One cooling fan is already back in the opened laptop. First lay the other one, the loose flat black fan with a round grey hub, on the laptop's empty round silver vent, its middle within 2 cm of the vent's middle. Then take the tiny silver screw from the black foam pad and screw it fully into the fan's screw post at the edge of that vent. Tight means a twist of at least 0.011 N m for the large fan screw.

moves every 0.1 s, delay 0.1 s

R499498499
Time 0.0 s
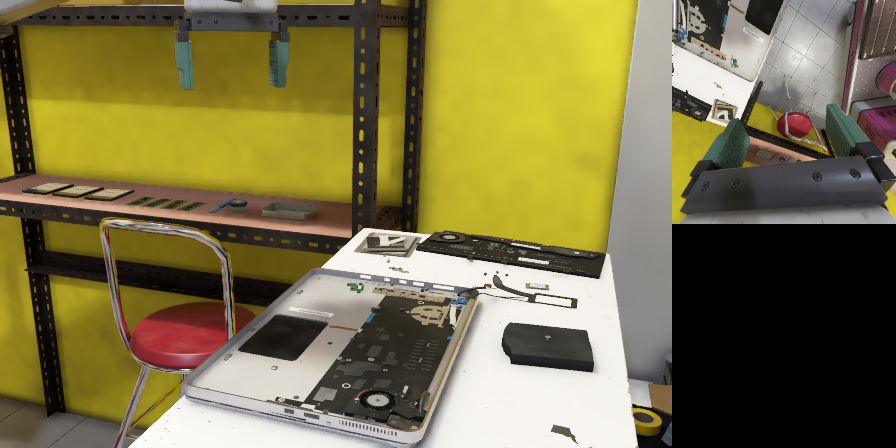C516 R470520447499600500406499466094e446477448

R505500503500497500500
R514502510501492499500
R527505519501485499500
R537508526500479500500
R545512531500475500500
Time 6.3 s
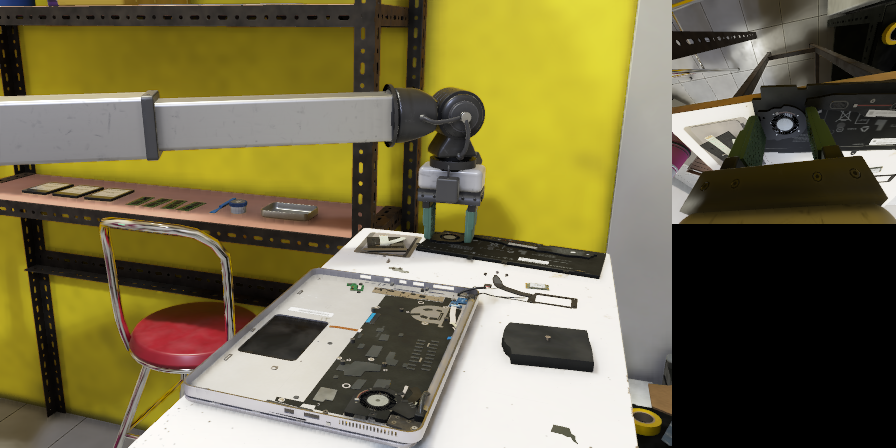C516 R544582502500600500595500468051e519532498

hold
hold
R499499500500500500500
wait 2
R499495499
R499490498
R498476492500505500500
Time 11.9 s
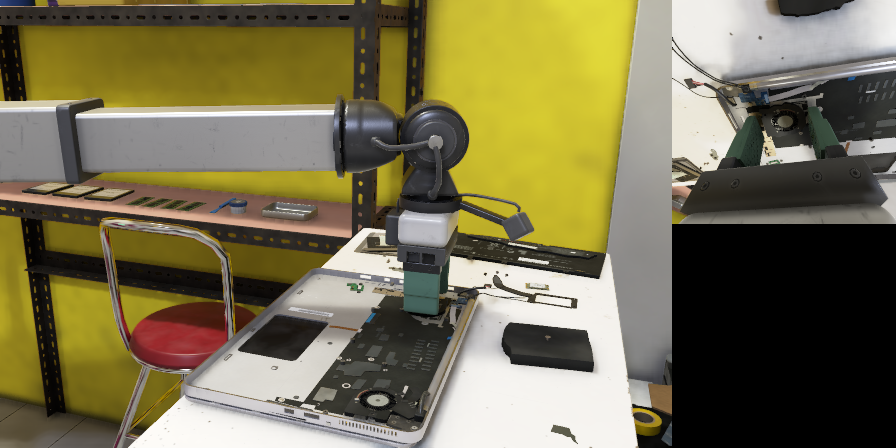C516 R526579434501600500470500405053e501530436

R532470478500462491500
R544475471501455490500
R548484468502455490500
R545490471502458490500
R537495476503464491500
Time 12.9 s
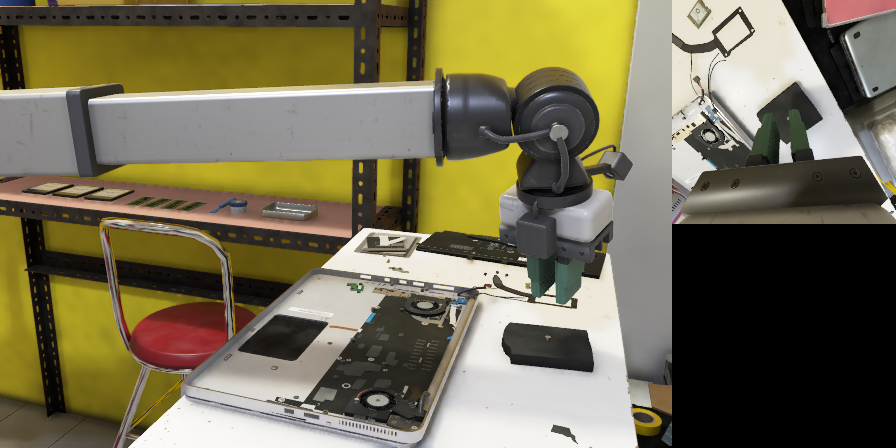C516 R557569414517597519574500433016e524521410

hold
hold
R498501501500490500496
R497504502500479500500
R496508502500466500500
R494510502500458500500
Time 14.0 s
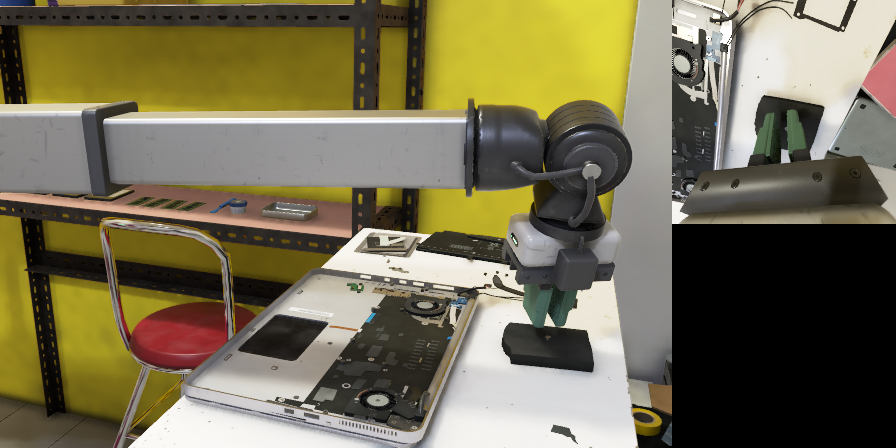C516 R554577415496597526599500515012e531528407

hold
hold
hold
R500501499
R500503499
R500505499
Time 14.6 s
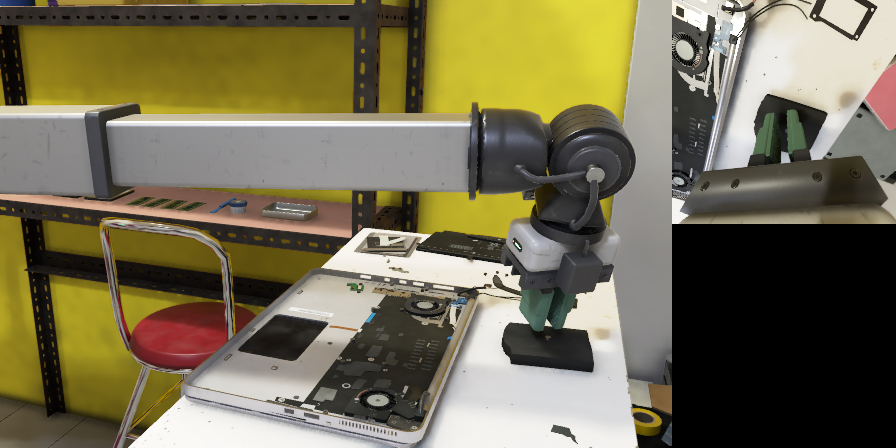C516 R554577415494597525597500523012e532529408

R500504499
hold
hold
R499498500500500500497
hold
hold
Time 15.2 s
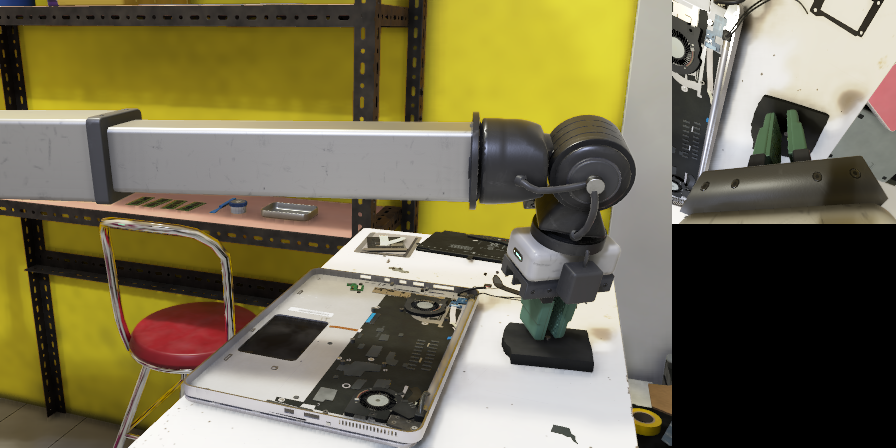C516 R554580415494597525597500522012e532531407

hold
R499499499500500500497
hold
hold
R500498500
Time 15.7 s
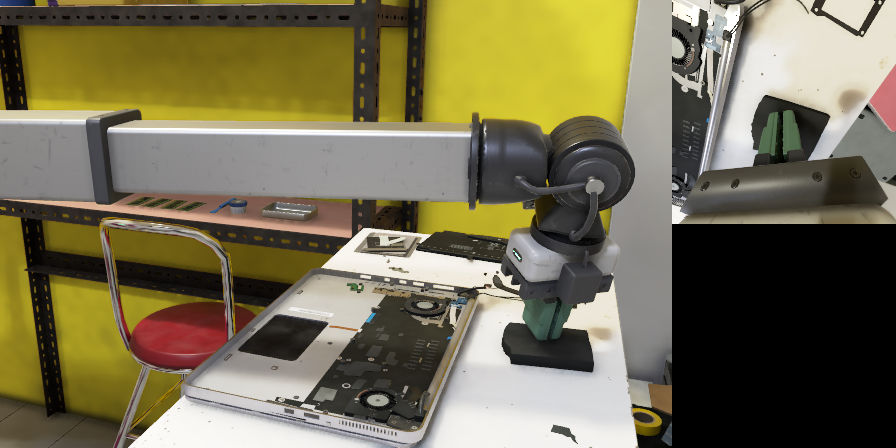C516 R554580415494597525597500522004e532531407

hold
R500498500500500500508
hold
R499498499
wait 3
R500496500
R498491501
R489481506
R477474512500498500500
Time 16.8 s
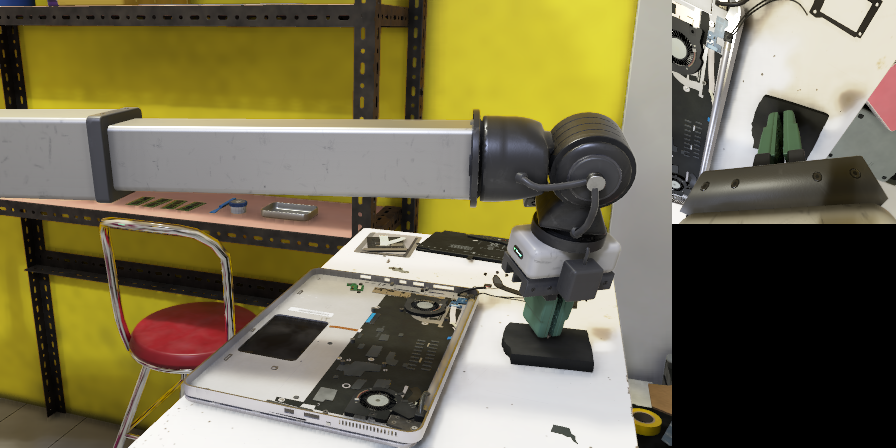C516 R554578415494597525597500522005e532530408

R464477519
R456486524500497500500
R456497524
R463503519501498500500
R475508513
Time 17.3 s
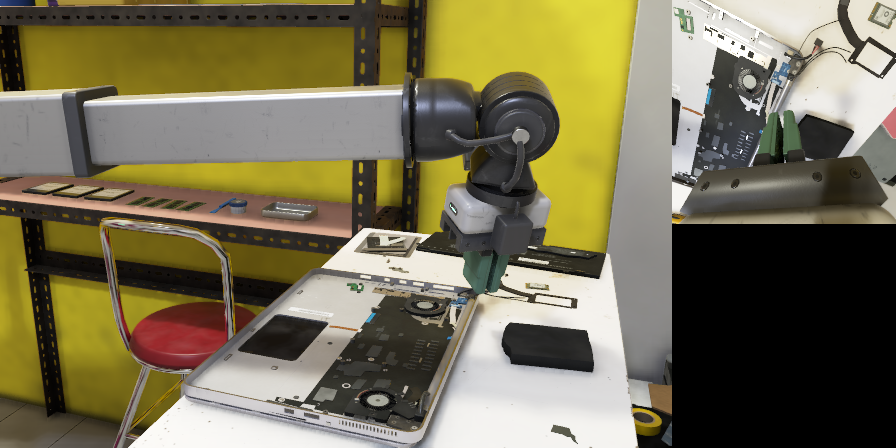C516 R537571425493597525597500526005e515523417

R485510508500499500500
R493507504500499500500
hold
hold
hold
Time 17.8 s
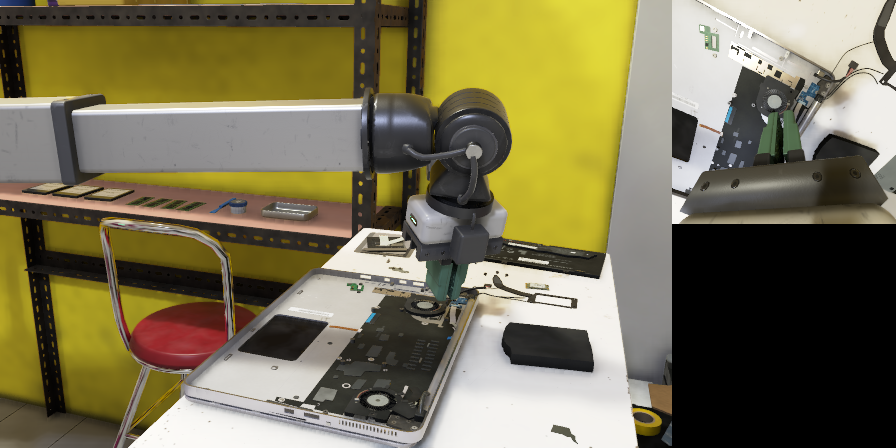C516 R529575429493597525596500528005e508527421

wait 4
R498499498500494500500
R497501498500486500500
R497502497500477500500
R496503497500470500500
R496503497500466500500
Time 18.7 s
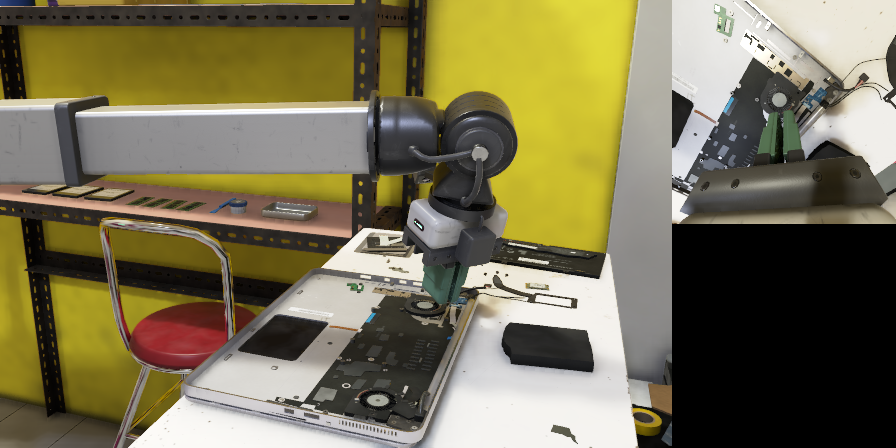C516 R528576428487597523587500549005e510528421

R496504497500465500500
R496504496500467500500
R496503496500471500500
R497502496500477499500
R498501497500483500500
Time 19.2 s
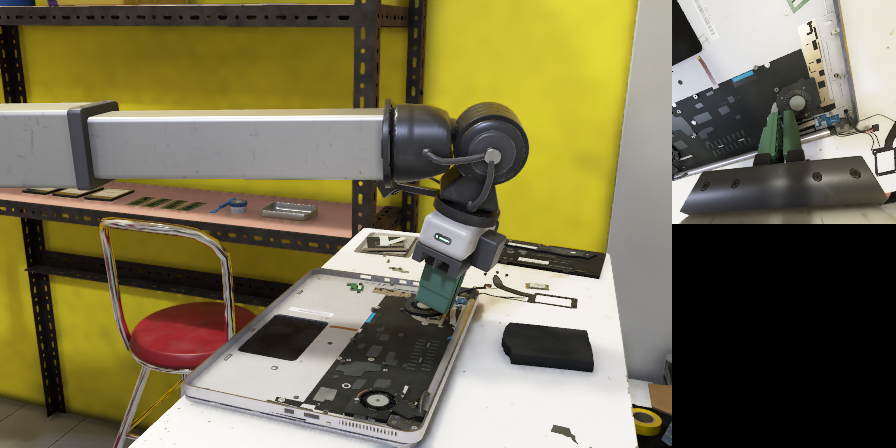C516 R527578427477596513548500588005e513530424

R499500498500491500500
hold
hold
R499500500
R499501500
R500502500
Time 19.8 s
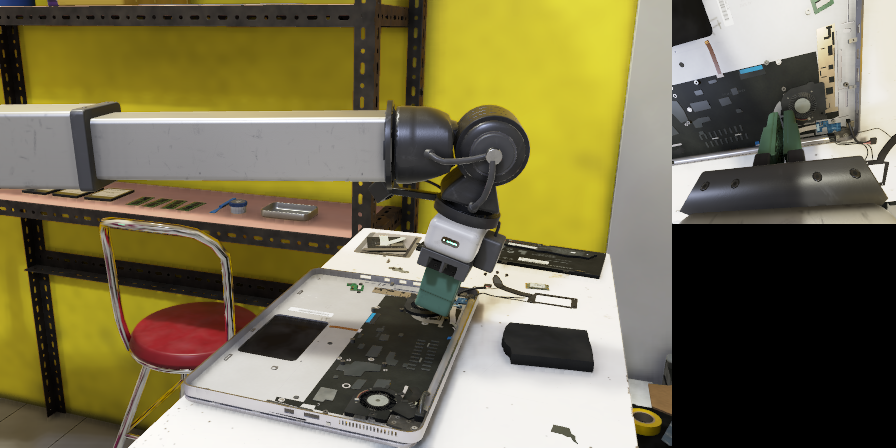C516 R527579427476596510538500593005e514531425

R500501499
hold
hold
R501499501500516500500
R502499503500533500500
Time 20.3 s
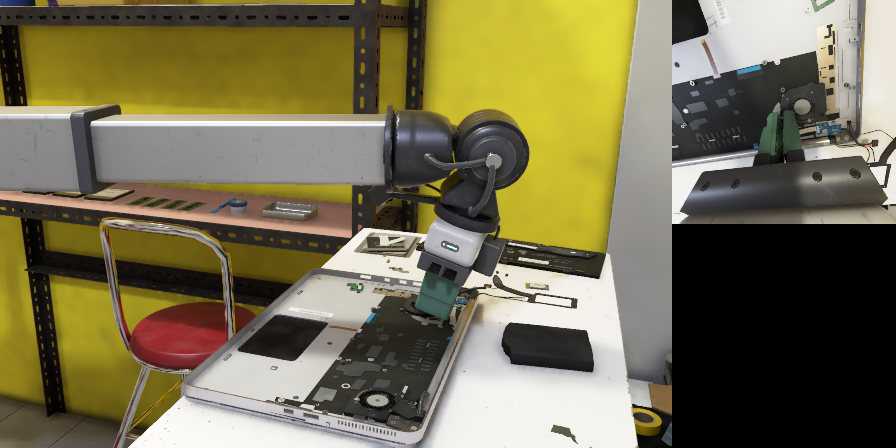C516 R527580427476596510538500593005e514532425

R503499504500542500500
R504498503500543500500
R504498502500543500500
R505498502500542500500
R505498501500542500500
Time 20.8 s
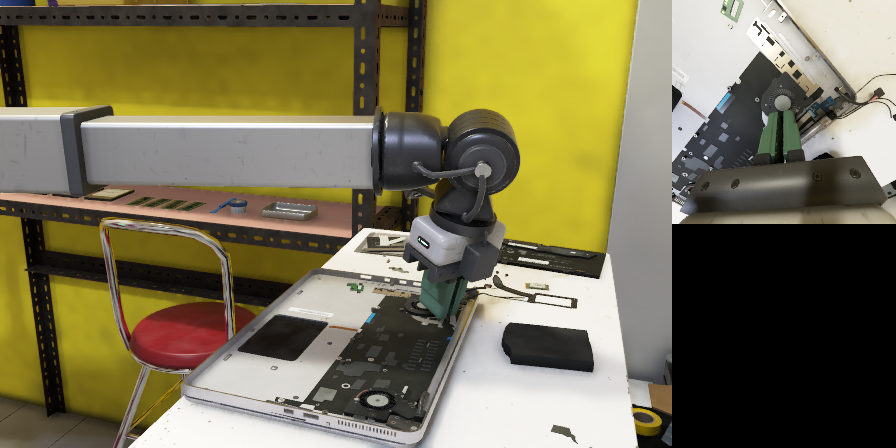C516 R528580429487596523587500550005e510532421

R505498500500540500500
R503497500500526500500
hold
R500497499500502500500
hold
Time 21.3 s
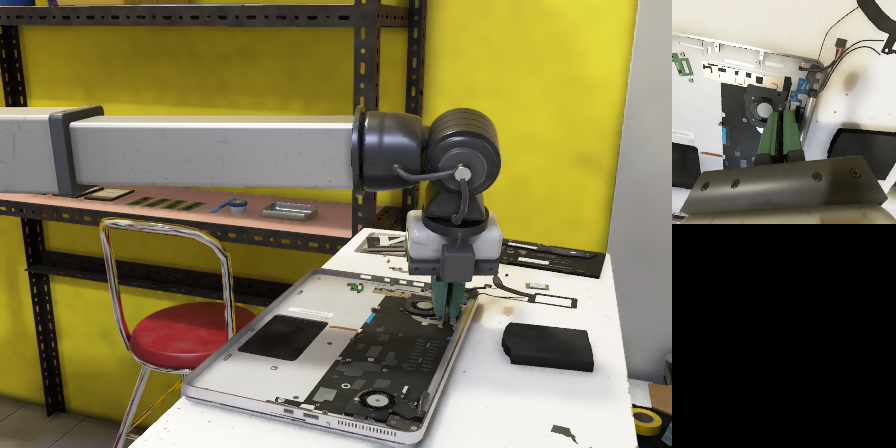C516 R530579429500597526600500499004e506531420

R499498500500500500497
hold
hold
hold
hold
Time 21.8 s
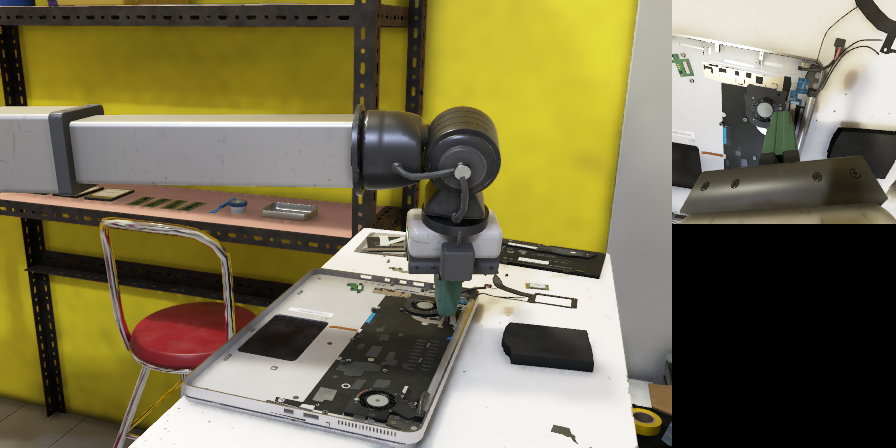C516 R530579429500597526600500499000e506531420

hold
R499498499500500500510
R499495499500500500509
R500492499499502500500
R501493497495511500500
R501497495490522501500
R500499492485532504500
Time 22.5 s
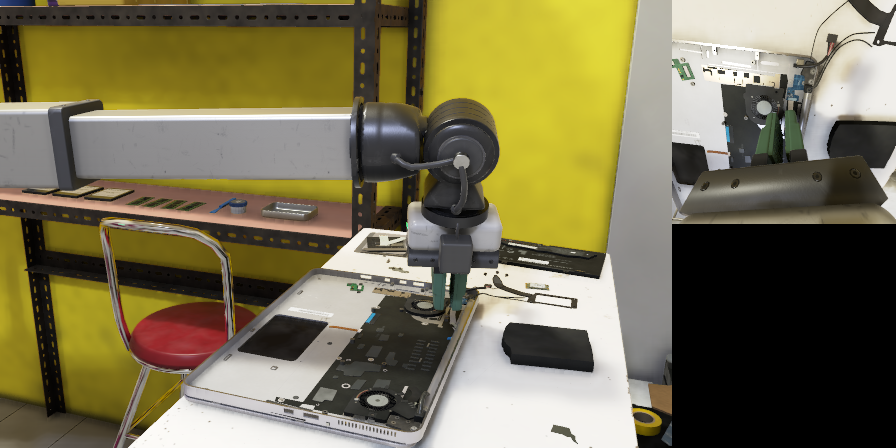C516 R531578428502598521599500489008e506529421

R499499490483538506500
R496500490482541509500
R493501491483541511500
R492500494486538512500
R492499496489534512500
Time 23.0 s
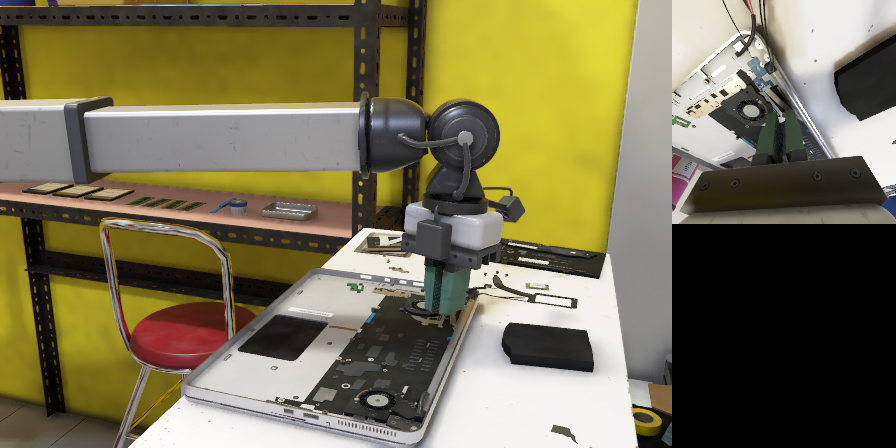C516 R529578424492599492571501430008e508529430

R493498498493527510500
R495499499495519508500
R497501499498510504500
R498503499
R499502499500501500500
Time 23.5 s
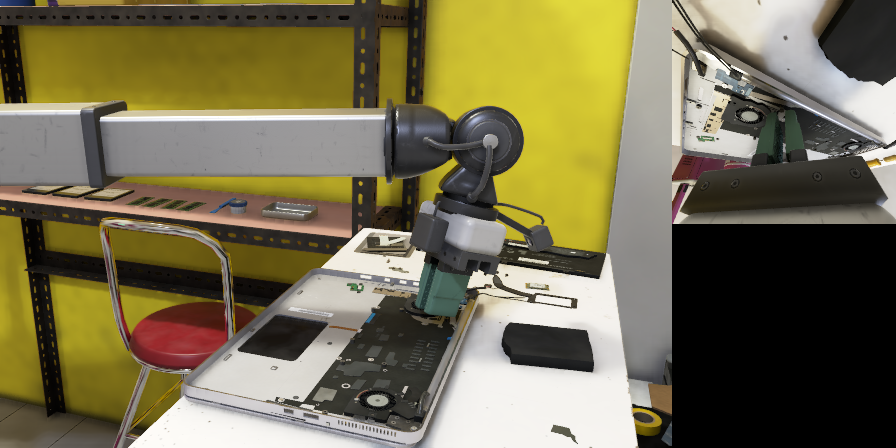C516 R527579424475596488542500409008e514531432

hold
R500499500
hold
R499499499500500500497
hold
hold
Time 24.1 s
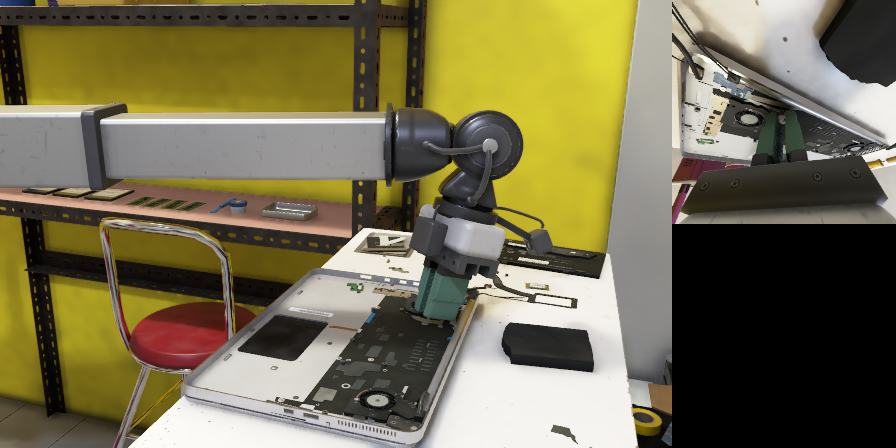C516 R527580424475596488541500409005e514532432

hold
R499498500501503500500
R499498502501521500507
R498498505500542500500
R499498507500554500500
R500498507500556500500
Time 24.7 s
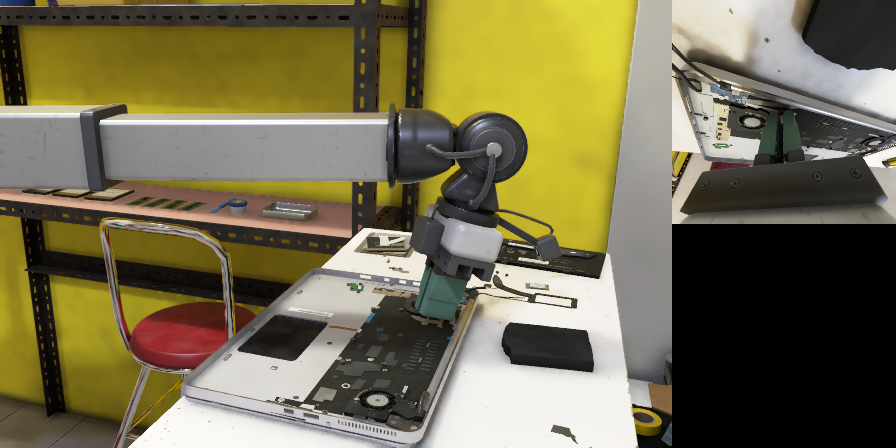C516 R526580425473596496515500401005e515532429

R502498507501556500500
R503498506501556500500
R504498505500556500500
R505498504500556501500
R506498503500556500500
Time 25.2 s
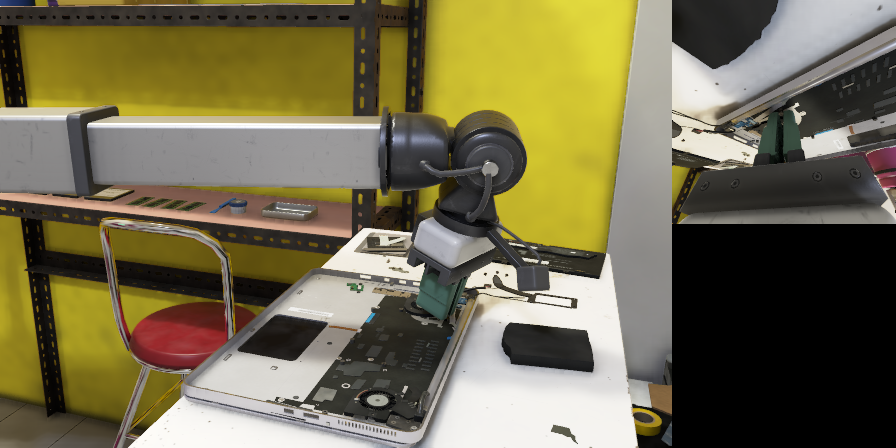C516 R528580428482596520426500433005e512532422

R507498502500556500500
R507498500500557500500
R507498499501553500500
R504498499501534500500
R501498499500514500500
